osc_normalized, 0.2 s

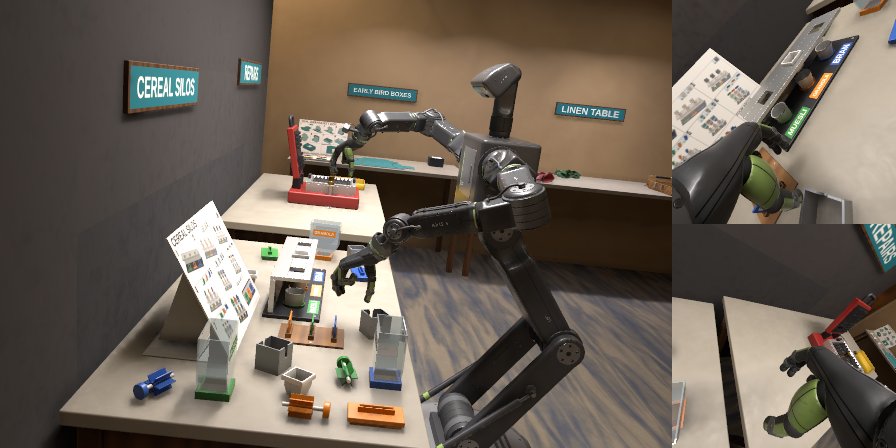R 470 -401 293, -1 0 -100, 70 -72 -1, 68, tips 15 5 125, 24 88 126, 6 88 125, -10 40 66, -22 39 60. L 420 367 94, 1 0 -100, -88 47 -1, 60, tips 15 -9 124, 24 -84 126, 7 -84 126, -10 -40 66, -21 -39 59. Base. Camera 502 1838 605, -1 -97 -22, -99 -1 10

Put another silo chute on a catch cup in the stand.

[-0.003, -0.015, -0.004, 0.000, 0.000, 0.000, -0.42, 0.000, 0.000, 0.000, 0.000, 0.000, 0.000, 0.000, 0.000, 0.000, 0.000, 0.000, 0.000, 0.000, 0.000, 0.000, -0.003, -0.011, 0.006, 0.000, 0.000, 0.000, -0.25, 0.000, 0.000, 0.000, 0.000, 0.000, 0.000, 0.000, 0.000, 0.000, 0.000, 0.000, 0.000, 0.000, 0.000, 0.000, 0.007, 0.030, 0.000]
